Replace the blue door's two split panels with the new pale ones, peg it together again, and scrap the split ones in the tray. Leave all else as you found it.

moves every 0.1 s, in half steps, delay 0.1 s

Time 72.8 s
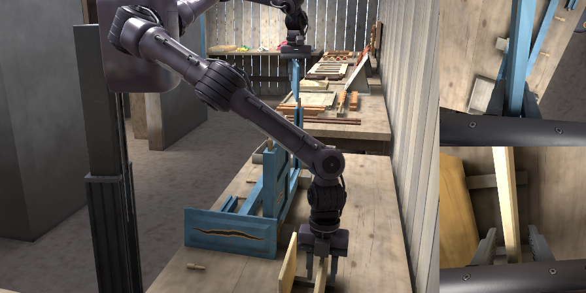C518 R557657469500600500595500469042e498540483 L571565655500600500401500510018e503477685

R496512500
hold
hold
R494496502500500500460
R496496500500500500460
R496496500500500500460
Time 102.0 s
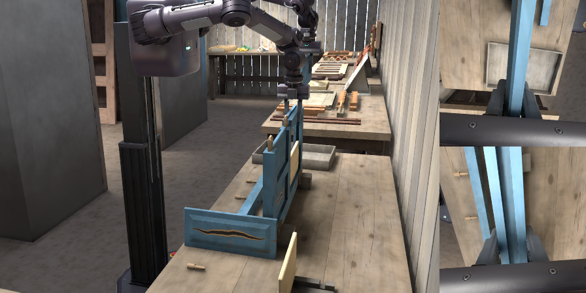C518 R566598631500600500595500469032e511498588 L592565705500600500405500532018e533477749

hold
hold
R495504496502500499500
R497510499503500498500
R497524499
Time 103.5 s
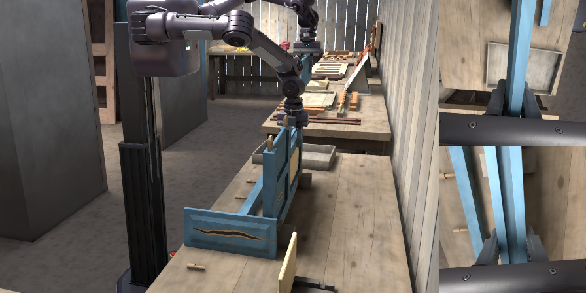C518 R566622631500600502595500469032e513513592 L592565705500600500405500532018e532477749

R497526499
R497522499
R496518498e498528508
R496510498
hold
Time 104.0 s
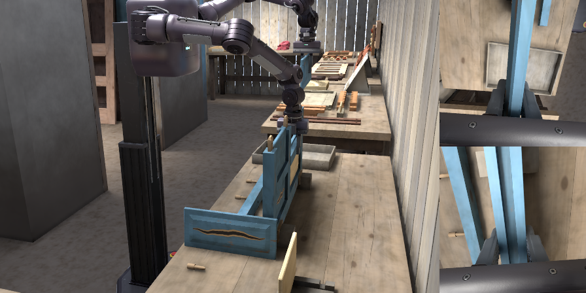C518 R566630631501600502595500469032e513519594 L592565705500600500405500532018e533477749

hold
hold
R499498498
hold
hold
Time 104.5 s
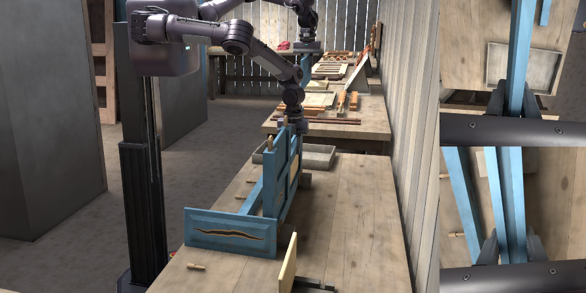C518 R566630631501600502595500469032e513519594 L592565705500600500405500532018e533477749

hold
R497496499
hold
hold
hold
hold
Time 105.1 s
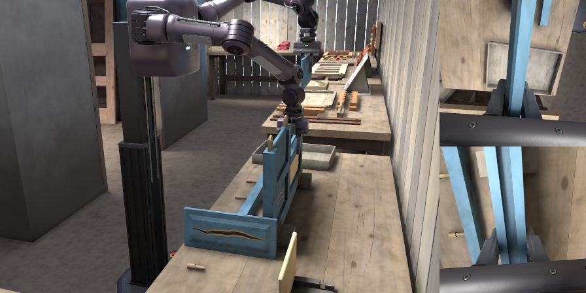C518 R566630631501600502595500469032e513519594 L592565705500600500405500532018e533477749

hold
hold
hold
hold
R497498499500500500520
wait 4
R493498497
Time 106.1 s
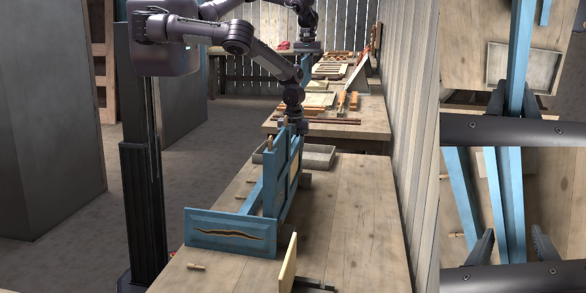C518 R566630631501600502595500469052e513519594 L592565706500600500405500532018e533477749

R493494497
R495486496
R496466498
R496432498
R494404499
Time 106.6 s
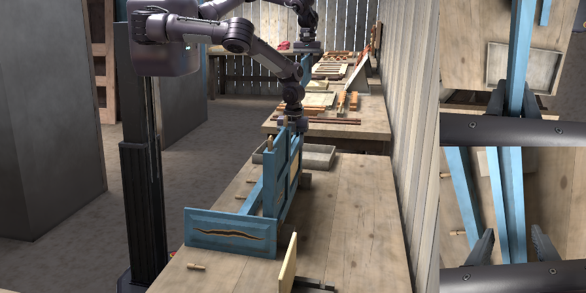C518 R566628631500600502595500469052e513517592 L592565705500600500405500532018e533477749

R494388499498500501500
R494382499e495430496 L493496493
R494382499 L491496482
R495386496 L484496463
R493394493 L474496436
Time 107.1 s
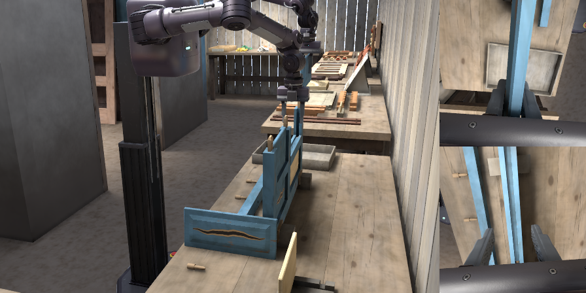C518 R566596631501600501595500469052e511499587 L591565704500600500405500532018e533477748

R489412479498500501500e481436496 L466498413
R478444455e475444480 L461500394
R465472427 L460500388
R454492401 L457500385
R449500386 L457498385e519498422
